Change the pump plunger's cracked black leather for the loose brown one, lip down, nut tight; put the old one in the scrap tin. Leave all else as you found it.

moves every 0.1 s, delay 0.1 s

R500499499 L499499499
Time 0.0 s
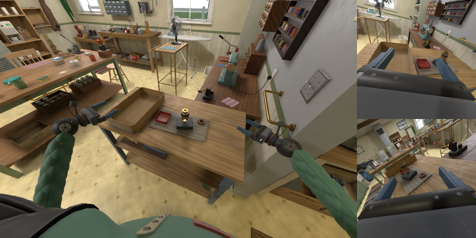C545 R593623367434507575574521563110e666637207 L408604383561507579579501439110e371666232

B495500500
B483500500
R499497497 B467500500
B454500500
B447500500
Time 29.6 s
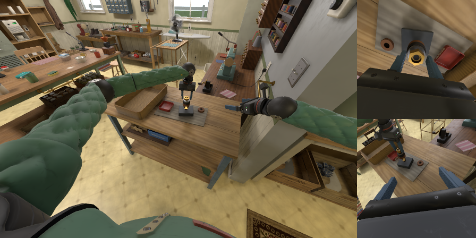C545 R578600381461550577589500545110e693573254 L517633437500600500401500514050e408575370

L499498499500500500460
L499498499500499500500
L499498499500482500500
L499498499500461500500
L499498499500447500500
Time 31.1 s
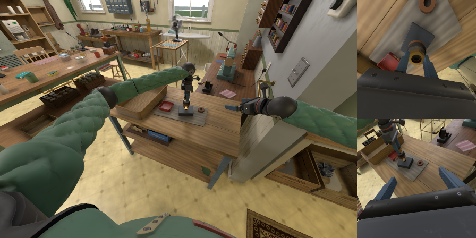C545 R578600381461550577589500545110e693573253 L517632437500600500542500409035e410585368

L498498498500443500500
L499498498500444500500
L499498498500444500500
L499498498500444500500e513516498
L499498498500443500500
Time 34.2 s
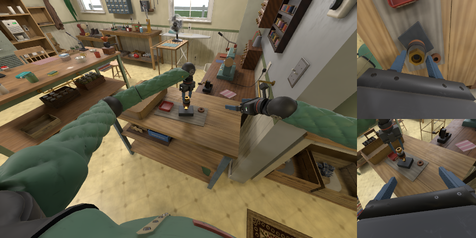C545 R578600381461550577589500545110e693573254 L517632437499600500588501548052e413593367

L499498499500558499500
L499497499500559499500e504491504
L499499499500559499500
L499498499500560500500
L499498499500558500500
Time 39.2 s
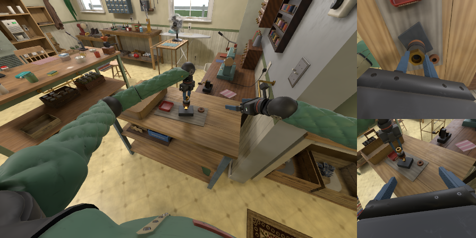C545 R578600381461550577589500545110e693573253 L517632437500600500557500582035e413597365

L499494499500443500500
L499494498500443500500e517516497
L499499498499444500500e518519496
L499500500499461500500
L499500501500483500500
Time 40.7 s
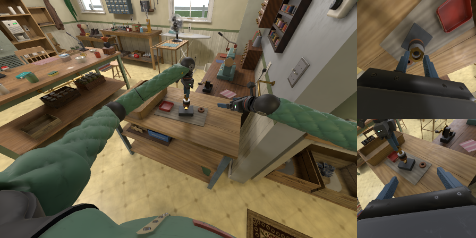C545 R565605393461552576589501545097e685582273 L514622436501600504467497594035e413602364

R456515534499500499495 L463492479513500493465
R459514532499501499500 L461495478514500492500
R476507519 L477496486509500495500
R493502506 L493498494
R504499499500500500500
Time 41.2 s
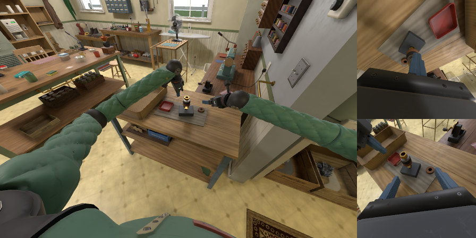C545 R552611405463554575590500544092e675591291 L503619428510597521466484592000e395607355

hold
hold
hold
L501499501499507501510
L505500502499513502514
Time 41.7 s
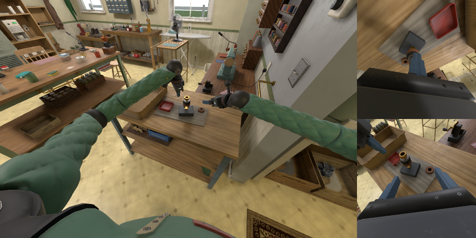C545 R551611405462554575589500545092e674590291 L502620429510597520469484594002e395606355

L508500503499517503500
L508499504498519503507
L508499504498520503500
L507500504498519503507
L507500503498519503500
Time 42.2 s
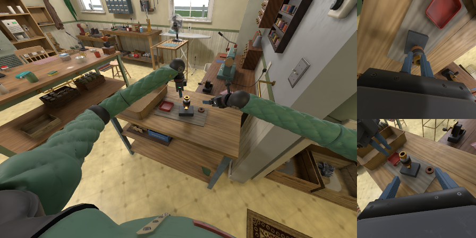C545 R552611405462554575589500545092e674590290 L507621431510599513502487599028e399602359

L507500504498519503508
L508500503498519504500
L507499504499519504507
L508499504499519503500
L507501504498519503508
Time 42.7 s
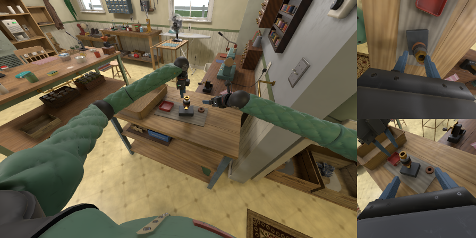C545 R551611405462554575589500545092e674590290 L511622433507600507536491593043e404597362

L507499504498519503500
L507500504498519503507
L507500504498519503500
L507499503499518503504
L506499503499516503500
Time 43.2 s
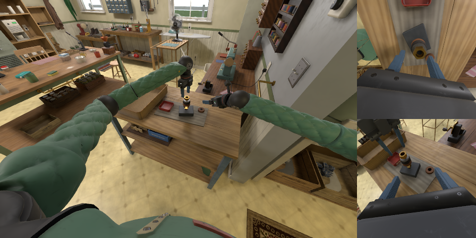C545 R551611405462554575589500545092e674590290 L516622436503600501566497575062e411593366

L504499502499513502500
L502499501499508501500
L501499500500505501500
hold
L499498499500501500503
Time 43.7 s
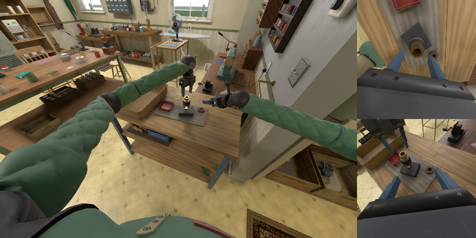C545 R551611405462554575589500545092e674590290 L517623437500600500576500565062e413590367

hold
hold
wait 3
L499508499500500500494
L499517500500500500490
L499522500
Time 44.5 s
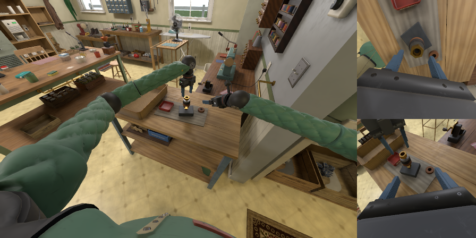C545 R551611405462554575589500545092e674590290 L517625437500600500576500565065e413592367

L500518500
L500511499
hold
hold
hold
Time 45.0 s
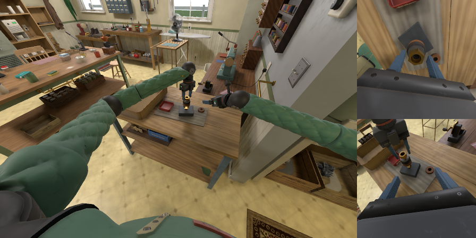C545 R551611405462554575589500545092e674590290 L517631437500600500576500565055e414594366

hold
L498499499500500500460
L499499499500500500460
L499499499500500500460
L499498499500500500460
L499498499500500500490
L499498499500500500490
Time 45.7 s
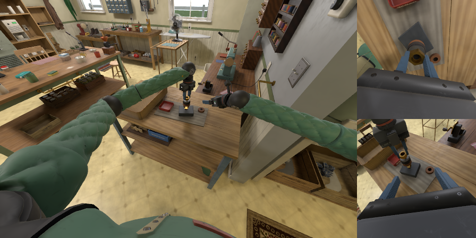C545 R551611405462554575589500545092e674590290 L517632437500600500576500565035e414594366

L499498499500488500490
L499497499500468500500
L499496499500452500500
L499496499500443500490
L500495499500442500490
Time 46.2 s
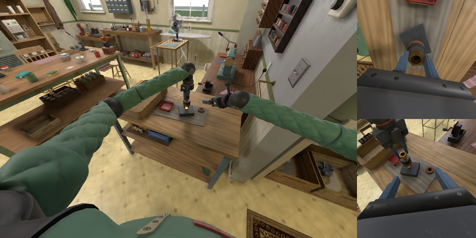C545 R551611405462554575589500545092e674590290 L517632437500600499533501595040e415598365

L501494500501441500490
L501494501500453500490
L501495501500475500490
L500496502501492499490
L500496503501498499490
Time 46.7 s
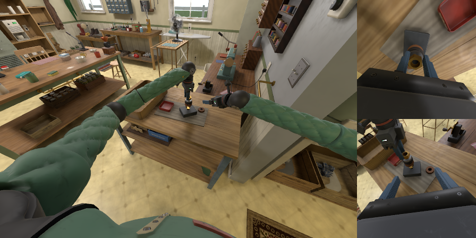C545 R552611405462554575589500545092e674590291 L517631436499600499472501596031e417603364

L500497504501499499490
L501497503501499499490
L502497503502499499490
L502497503502499499490
L502498503502499499490
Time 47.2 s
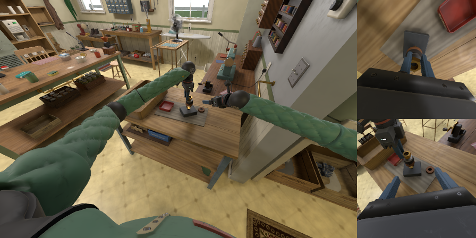C545 R552611406462554575589500545092e674591291 L517631437499600498472501596023e418602365

L501498502502499499490
L502499502502499499486
hold
hold
hold
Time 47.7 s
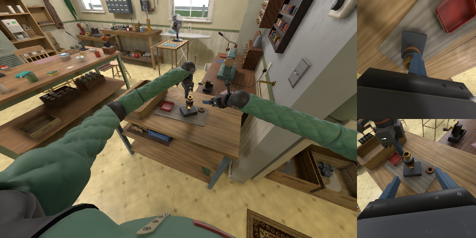C545 R552611405462554575589500545092e675590290 L517631437499600500471500596000e418602364

L502497497
L501497496e505505499
hold
hold
L499498498500500500500
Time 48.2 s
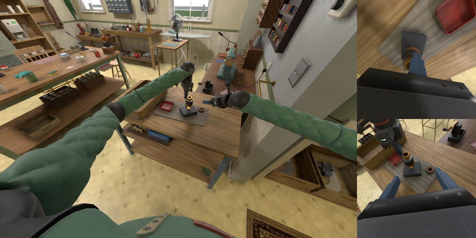C545 R552611405462554575589500545092e675590290 L515631437499600500471499596000e417603363

hold
hold
hold
hold
L501495498
L500493496
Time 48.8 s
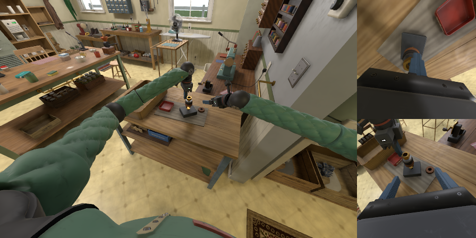C545 R552611405462554575589500545092e674590290 L515631437498600500470499596000e416603363

L500489495
L500486496
L501483498500502499500
L503481499500505499500
L505486500500510499500
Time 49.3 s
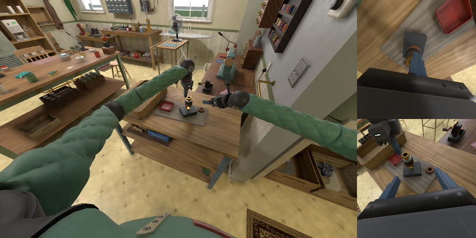C545 R551611405462554575589500545092e674590290 L515625436499600500473499596000e416601364

L507491500500515499500
L508496499500518499500
L508496499500518499500
L508497499500518499500
L508497500500517499500e509488506
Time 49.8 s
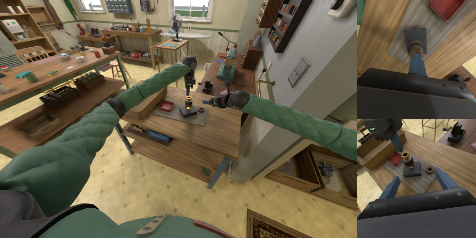C545 R551611405462554575589500545092e674590290 L520623436500600500503500600000e418597366

L506497499500514499500e506485507
L503497500500510499500e504485506
L501498499499507500500
L501498499500504500500
hold
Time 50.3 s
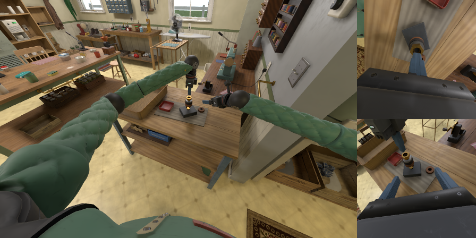C545 R551611405462554575589500545092e674590290 L522622436500600500520500598000e418591368

hold
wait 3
L498500500500504499526
L497503500500508499540
L497505500500510500540
L497505499500509500540
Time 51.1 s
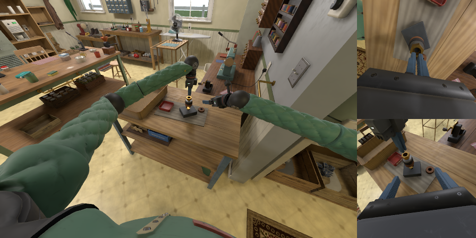C545 R551611405462554575589500545092e674590290 L522624436501600500527500596028e417592368

L498508499500507500519
L498512499500504500500
L499514499
L499514499
L499509499
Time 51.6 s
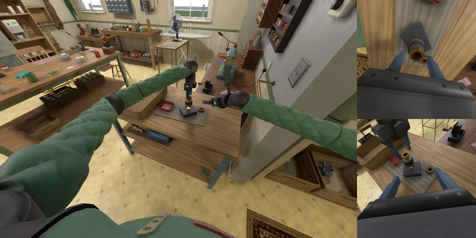C545 R551611405462554575589500545092e674590290 L521630436501600499535500594057e416594367

L499503499500500500497
hold
hold
hold
hold
L499498499500500500460
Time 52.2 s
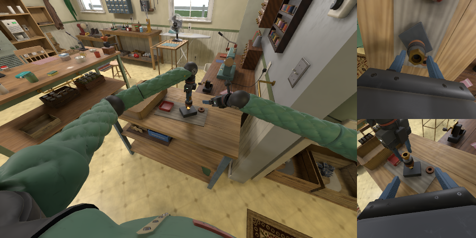C545 R551611405462554575589500545092e674590290 L521632436501600499535500594054e416594367

L499498499500500500460
L499498499500500500464
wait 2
L499496499
L499495499
L499494499
L499493499
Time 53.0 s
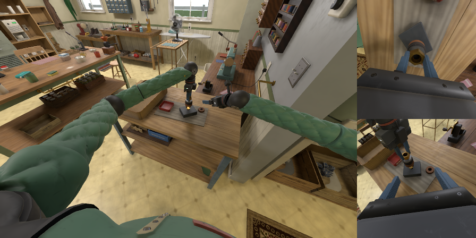C545 R551611405462554575589500545092e674590290 L521631436501600499535501594035e416594366

hold
hold
L499493499500493500500
L499493499500488500500
L499493499500490500500
hold
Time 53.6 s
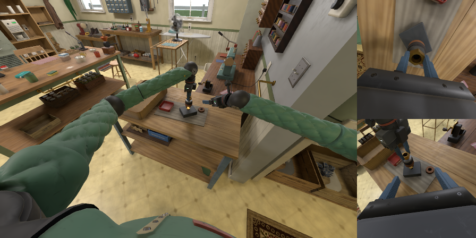C545 R551611405462554575589500545092e674590290 L521631436501600499525501597035e416595366

hold
L499493499500490500500
L499493499500482500500
L499493499500485500500
hold
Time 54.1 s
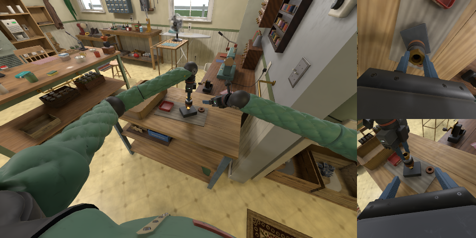C545 R551611405462554575589500545092e674590290 L521631436501600499509501600035e417596365

hold
hold
L499493499500488500500
L499493499500478500500
L499493499500482500500
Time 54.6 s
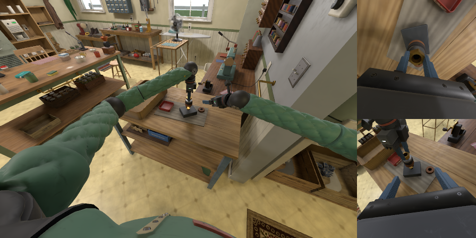C545 R551611405462554575589500545092e674590290 L521631436501600500496501600035e417597365

hold
hold
hold
L499493499500488500500
L499493499500479500500
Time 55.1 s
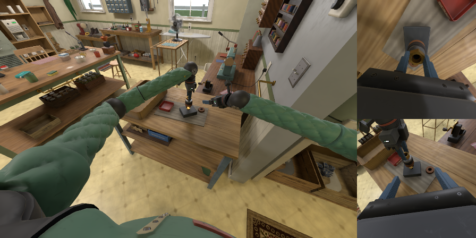C545 R551611405462554575589500545092e674590290 L521631436501600500484501599035e418598365

L499493499500483500500
hold
L499493499500498500500
hold
hold
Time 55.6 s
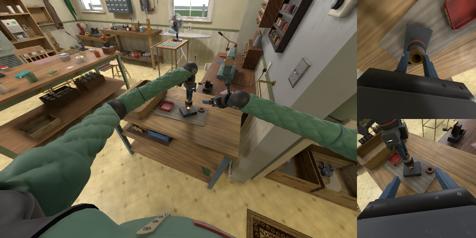C545 R551611405462554575589500545092e674590290 L521631436501600500465501594035e418600365

L499496499
L499497499500500500516
L499498499
hold
hold
L499501499500503500500
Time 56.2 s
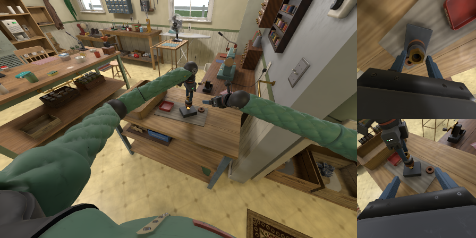C545 R551611405462554575589500545092e674591290 L521631437501600500465500594051e418599365

L499500499500521500500
L498499499500540500500
L498498499500550500500
L498498499500552499500
L499498499500552499500
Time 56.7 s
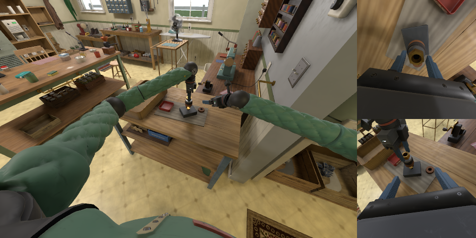C545 R551611405462554575589500545092e674590290 L521631436501600499519501598051e416594367

L499499499500553500500
L500498499500552500500
L499497499500552500500
L498498498500552499500
L498498499500550499500
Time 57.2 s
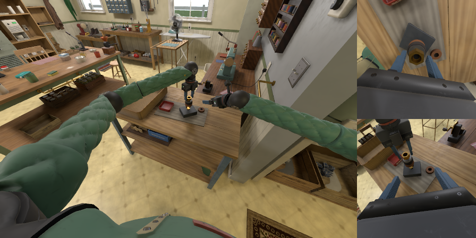C545 R551611405462554575589500545092e674590290 L521631436500600499590501543051e415588368

L499498499500541500500
L499498499500529500500
L499498499500519500500
L498499499500512500500
L499498499500506499500
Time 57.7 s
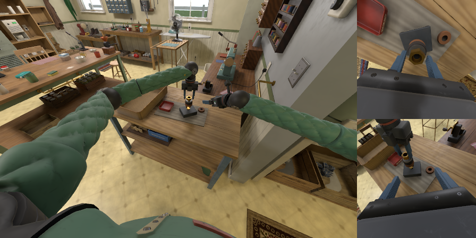C545 R551611405462554575589500545092e674590290 L521631436499600499599501487051e414585369

hold
hold
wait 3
L500498499
hold
hold
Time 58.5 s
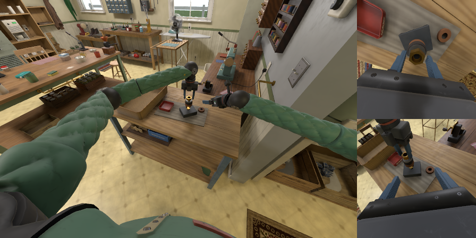C545 R551611405462554575589500545092e674590290 L522631436500600499599500483051e414585369

hold
L499499499500500500460
L499499499500500500460
L499498499500500500460
L499498499501500500464
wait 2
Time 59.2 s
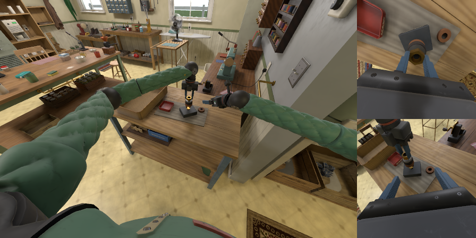C545 R551611405462554575589500545092e674590290 L522631436500600499599500484035e414585369

L499497499
L499495499
L499494499500491500500
L499494499500474500500
L499494499500471500500
L499494499500483500500
hold
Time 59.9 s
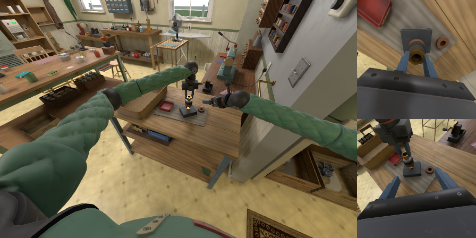C545 R551611405462554575589500545092e674590290 L522630436500600499599500514035e415586369

L499499499
hold
hold
L499489499
L498479499
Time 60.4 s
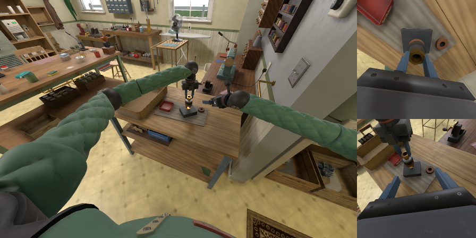C545 R551611405462554575589500545092e674590290 L522629436500600498599500514035e415585369

L493472500502500499500
R498499500500500500497 L487472501504500498500
R491502506 L473477504508500497500e477498495
R482506515 L461482508513500495500
R471511525500501499496 L451485511516500493500
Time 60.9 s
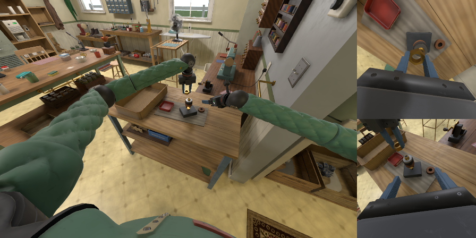C545 R548612408462554575589501545089e671592294 L512617439504599510599495514035e402582367

R465514532500501499491 L449485511517500492500
R461516536 L449485510517500492500
R462516536500501500496 L451484509517500493500
R465514533 L451483509517500493500
R470512529 L451483509517500493500
